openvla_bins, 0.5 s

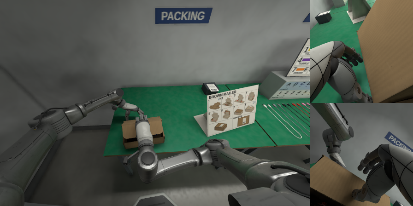R -78 128 614, -11 6 99, -12 -99 4, 48, tips 13 19 134, 25 83 135, 6 83 135, -11 84 131. L -146 126 820, 10 89 43, -95 21 -21, 86, tips 10 0 134, 24 -102 135, 6 -102 135, -12 -102 131. Base. Head -8 45. Camera 1532, 0 -71 -71

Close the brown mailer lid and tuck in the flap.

128 134 132 134 128 128 120 128 128 128 128 128 128 128 128 128 128 128 128 128 128 128 128 128 128 210 128 128 128 128 128 128 128 128 128 128 128 128 128 128 128 128 128
